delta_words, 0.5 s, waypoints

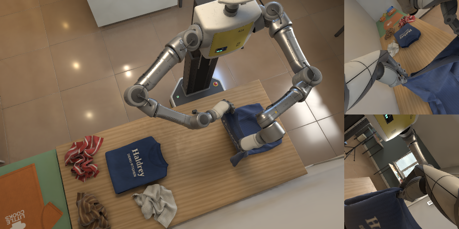R 315 1303 484, 60 80 9, 56 -49 67, 0, tips 17 41 135, 24 55 136, 7 53 136, -11 51 132. L 383 1304 289, 16 98 6, 93 -17 33, 0, tips 17 -41 135, 26 -54 136, 7 -54 136, -11 -51 132. Base. Camera 2459, 0 94 33, 100 0 0

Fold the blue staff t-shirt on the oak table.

R right 4 up 1 away 2 tipaway 0t503526489i497484494m499492496 L right 4 up 1 away 1 tipaway 0 open 1t503474489i495514495m499509495r500499500 B500470498
